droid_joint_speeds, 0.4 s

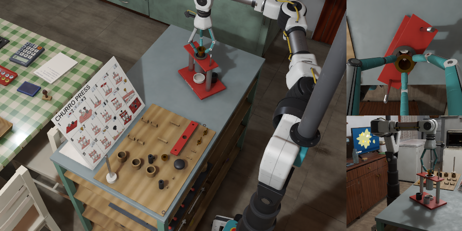R joints 106 66 -106 72 -84 91 -55, 554 -488 229, 0 -1 -100, -50 -86 1, 38, tips 0 -25 199, 23 13 199, -21 13 199. Torso joints 464. Base. Camera -22 767 1461, 31 -54 -78, -87 -50 0

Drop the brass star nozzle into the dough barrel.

[0.01, 0.01, -0.13, 0.02, 0.05, -0.14, 0.00, 0.87, 0.000, 0.003, -0.001, -0.003, -0.001, -0.001, 0.002, -0.003, -0.002, -0.002, 0.000, 0.000, 0.000]
